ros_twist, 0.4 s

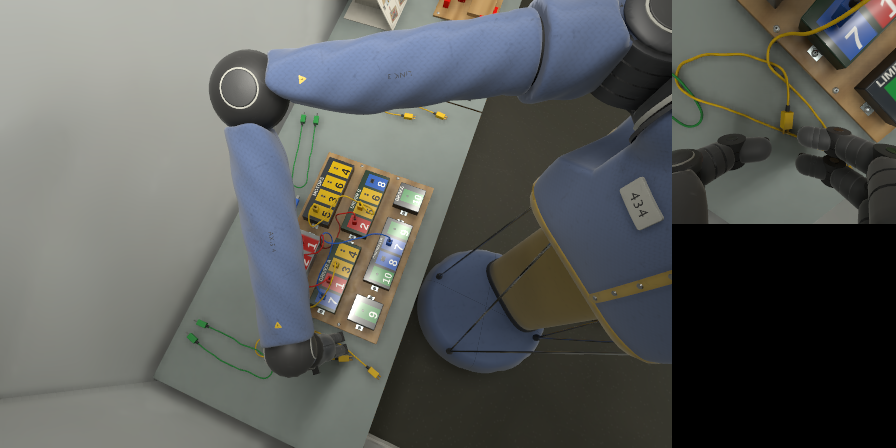R 699 -67 935, 0 0 -100, -100 9 0, 24, tips 0 -24 158, 15 22 160, -15 23 160. Base. Camera 607 -16 2005, -8 -31 -95, -92 38 -5

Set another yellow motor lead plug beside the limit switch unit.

twist: {linear: {x: -0.007, y: -0.005, z: -0.060}, angular: {x: 0.01, y: 0.01, z: -0.03}}
gripper: {position: 0.023}
thumb: {thumb_x: 0.000, thumb_y: 0.000, thumb_z: 0.000}
index: {index_x: 0.000, index_y: 0.000, index_z: 0.000}
middle: {middle_x: 0.000, middle_y: 0.000, middle_z: 0.000}
cmd_vel: {linear: {x: 0.000, y: 0.000}, angular: {z: 0.000}}
